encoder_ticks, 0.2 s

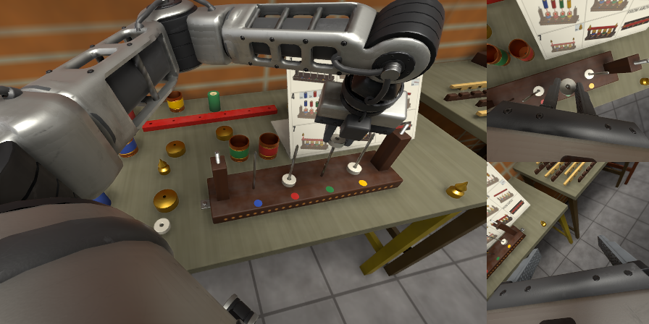R joints 88 93 -61 130 -95 72 32, 412 -339 1019, 70 10 -71, 15 -99 0, 110. L joints 94 29 -85 110 -109 100 98, 463 101 908, 38 14 -91, 36 -93 0, 29. Torso joints 297. Base. Head 38 47. Camera 103 50 1171, 54 43 -73, 62 -78 0
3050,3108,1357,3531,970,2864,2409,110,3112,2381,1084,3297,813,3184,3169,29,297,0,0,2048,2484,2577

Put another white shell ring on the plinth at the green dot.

3050,3108,1357,3531,970,2864,2409,110,3081,2384,1062,3304,776,3160,3180,23,297,0,0,2048,2483,2577
